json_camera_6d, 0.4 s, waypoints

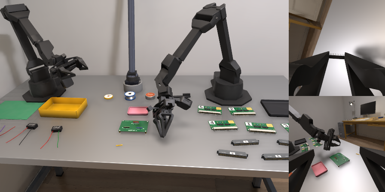R -267 -101 968, 80 30 -52, -60 47 -65, 66. L 68 132 819, 1 93 -37, -25 36 90, 22. Camera 526, -5 -89 -45
{"right": {"position": [-0.267, -0.101, 0.968], "rotation": [-0.048, -0.829, -0.557, -0.596, 0.471, -0.651], "gripper": 0.066}, "left": {"position": [0.068, 0.132, 0.819], "rotation": [-0.968, -0.084, -0.238, -0.253, 0.365, 0.896], "gripper": 0.022}}

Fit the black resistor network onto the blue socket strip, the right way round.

{"right": {"position": [-0.267, -0.101, 0.968], "rotation": [-0.047, -0.829, -0.558, -0.596, 0.471, -0.650], "gripper": 0.066}, "left": {"position": [0.073, 0.123, 0.835], "rotation": [-0.916, 0.129, 0.380, 0.399, 0.378, 0.835], "gripper": 0.020}}
